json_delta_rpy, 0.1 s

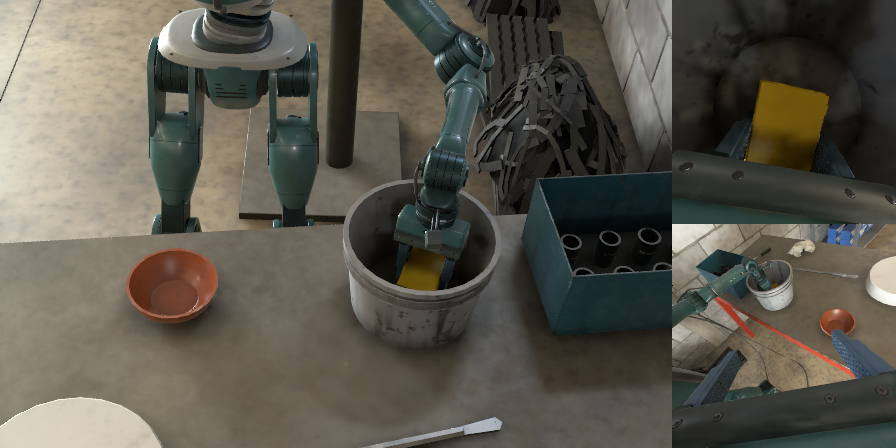R 290 -132 437, 48 65 -59, 79 -62 -4, 110. L 578 367 42, 25 -9 -96, -37 -93 -1, 63. Camera 1615 193 1257, -69 2 -72, -1 100 4

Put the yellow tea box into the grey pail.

{"left": {"position": {"x": 3.6, "y": -1.7, "z": 8.0}, "grip": 0.47}}
